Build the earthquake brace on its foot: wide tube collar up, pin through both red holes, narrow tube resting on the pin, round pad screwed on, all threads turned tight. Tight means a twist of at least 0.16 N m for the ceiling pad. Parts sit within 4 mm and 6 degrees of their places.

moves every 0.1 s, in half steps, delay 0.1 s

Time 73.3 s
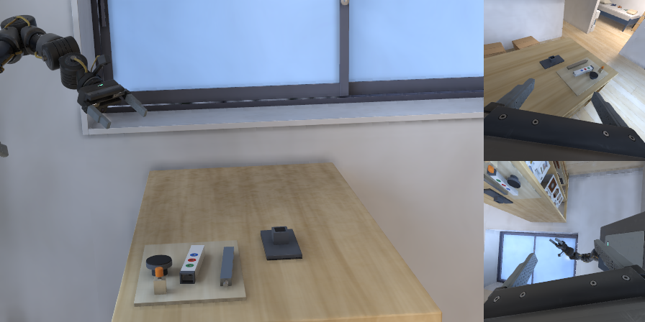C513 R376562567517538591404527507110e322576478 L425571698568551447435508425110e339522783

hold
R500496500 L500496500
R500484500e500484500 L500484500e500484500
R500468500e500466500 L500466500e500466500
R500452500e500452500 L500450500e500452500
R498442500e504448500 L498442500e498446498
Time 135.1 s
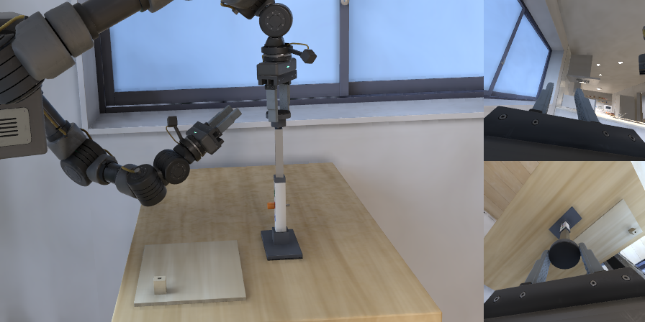C513 R517565654501600500450500413055e472481608 L492568710574442534541500409041e391603720

R500500500500592500500
R500500500502606500500
R500500500502612500500
R500500500502614500500
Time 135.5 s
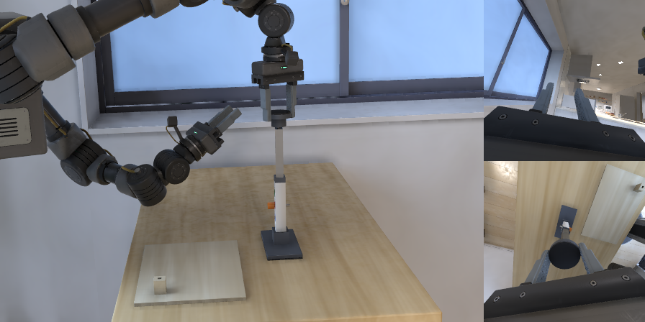C513 R517565654501600500407501464055e474485607 L492568710574442534541500409041e391603720

R500500500502616500500e506510497
R500500500502616500500e502502498
R500500500500614500500e498498500
R500500500500614500500e500502500
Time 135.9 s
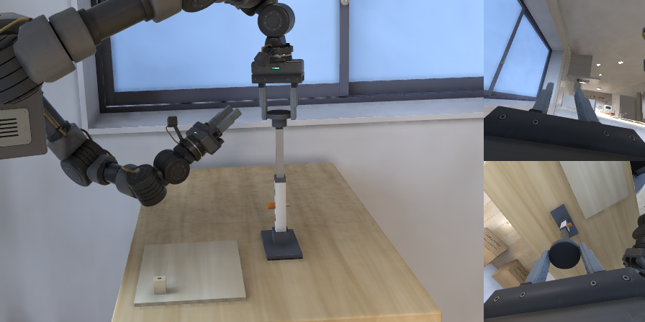C513 R517565654501600500409501541055e475486607 L492568710574442534541500409041e391603721

R500500500502616500500e504502498
R498500500502616500500e504502496
R498500500502616500500e500496498
R498500500502616500500e500498500
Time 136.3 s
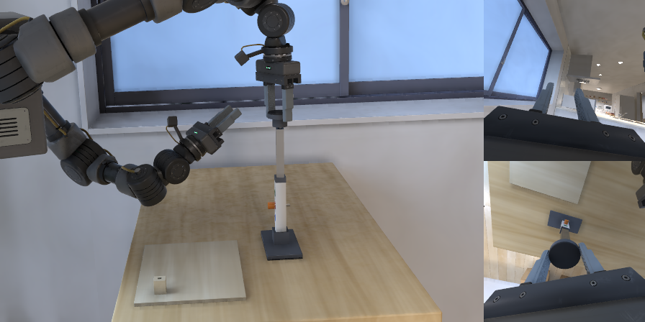C513 R517565654501600500464500593055e475486607 L492568710574442534541500409041e391603720

R500500502502616500500e500500500
R500500502502614500500e502502500
R500500502502614500500e500500500
R500502500502616500500e500498498
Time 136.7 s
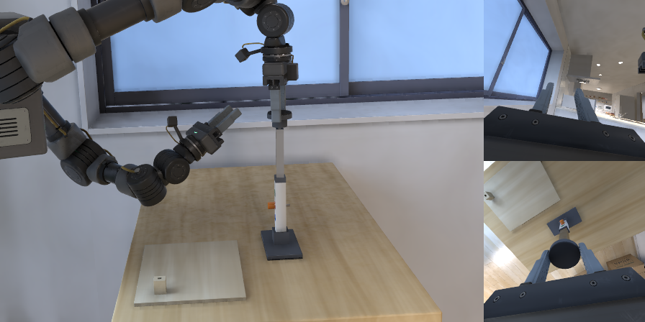C513 R517565654501600499550500587055e475486607 L492568710574442534541500409041e391603720

R500502500502616500500e500500498
R500502500502616500500e502500496
R500502502502616500500e502502496
R502502502502614500500e502502496
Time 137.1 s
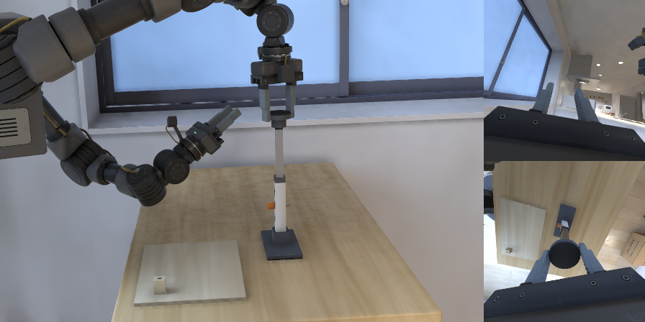C513 R517565654501600499594500535055e475486608 L492568710574442534541500409041e391602720

R502500500502614500500e504506496
R502500500502614498500e501500494
R502502500502616498500e501498494
R500502500502614498500e502498496
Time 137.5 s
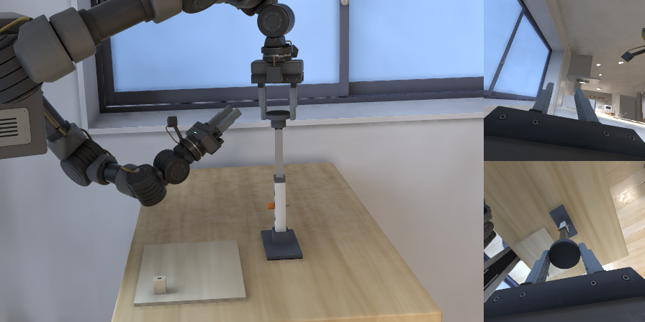C513 R517565654501600500587499450055e475486607 L492568710574442534541500409041e391603720

R500502500502614500500e502500498
R500502500500614500500e498498500
R500502500500602500500
R500502500500584500513
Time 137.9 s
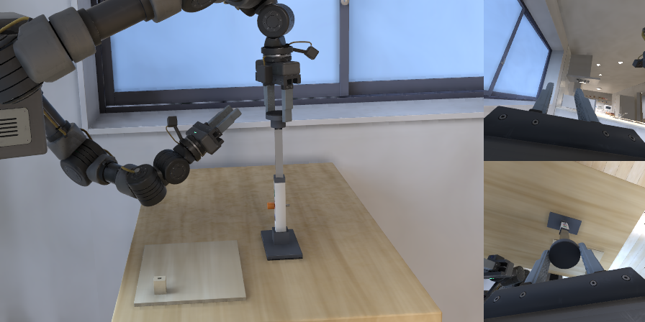C513 R517565654501600500538499407055e475486608 L492568710574442534541500409041e391603720

R500502500502552500500
hold
hold
R500498500500494500500
